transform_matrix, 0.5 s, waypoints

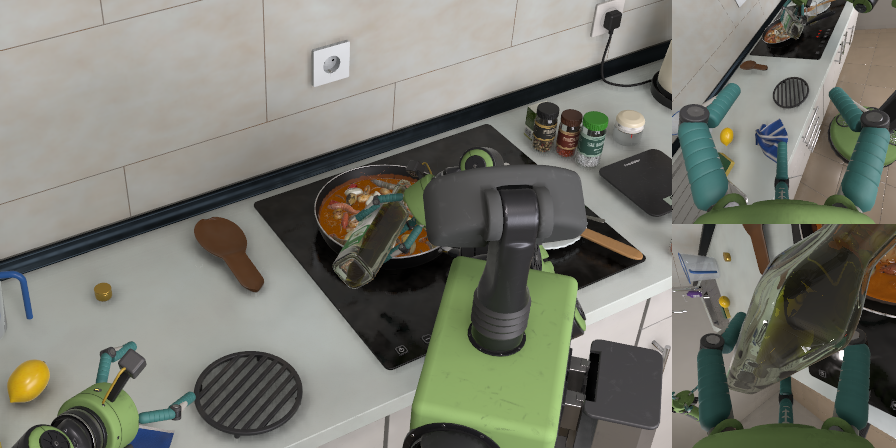R 303 -498 128, 71 25 -66, -27 -77 -58, 86. L 467 87 322, -17 -90 -39, -98 13 13, 102. Camera 13 926 1376, 19 -74 -64, -97 -26 1
right matrix: 0.652 -0.271 0.708 0.303 -0.590 -0.768 0.249 -0.498 0.476 -0.580 -0.661 0.128; gripper: 0.086
left matrix: 0.072 -0.983 -0.169 0.467 -0.410 0.126 -0.903 0.087 0.909 0.135 -0.394 0.322; gripper: 0.102

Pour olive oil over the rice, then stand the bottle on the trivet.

right matrix: 0.666 -0.282 0.691 0.293 -0.429 -0.902 0.044 -0.503 0.611 -0.325 -0.722 0.138; gripper: 0.076
left matrix: 0.072 -0.983 -0.169 0.467 -0.410 0.125 -0.904 0.087 0.909 0.134 -0.394 0.322
